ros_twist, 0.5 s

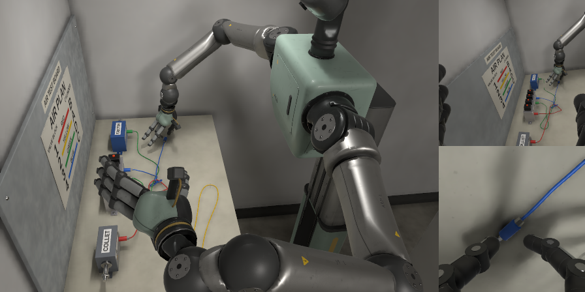R 469 -497 925, 11 -14 -98, 82 57 1, 23, tips 0 -22 145, 23 101 131, 0 20 147, -23 100 131. L 511 358 1484, 28 -96 -10, -91 -23 -34, 126, tips 0 76 145, 23 -74 147, 0 -74 147, -23 -74 147. Base. Camera 472 839 1939, -15 -76 -63, -99 15 5

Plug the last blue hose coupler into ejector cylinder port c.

right_twist: {linear: {x: 0.002, y: 0.002, z: -0.012}, angular: {x: -0.04, y: 0.01, z: -1.08}}
right_gripper: {position: 0.024}
right_thumb: {thumb_x: 0.000, thumb_y: 0.000, thumb_z: 0.000}
right_index: {index_x: 0.000, index_y: 0.000, index_z: 0.000}
right_middle: {middle_x: 0.000, middle_y: 0.000, middle_z: 0.000}
right_ring: {ring_x: 0.000, ring_y: 0.000, ring_z: 0.000}
left_twist: {linear: {x: 0.000, y: 0.000, z: 0.000}, angular: {x: 0.00, y: 0.00, z: 0.00}}
left_gripper: {position: 0.126}
left_thumb: {thumb_x: 0.000, thumb_y: 0.000, thumb_z: 0.000}
left_index: {index_x: 0.000, index_y: 0.000, index_z: 0.000}
left_middle: {middle_x: 0.000, middle_y: 0.000, middle_z: 0.000}
left_ring: {ring_x: 0.000, ring_y: 0.000, ring_z: 0.000}
cmd_vel: {linear: {x: 0.000, y: 0.000}, angular: {z: 0.000}}
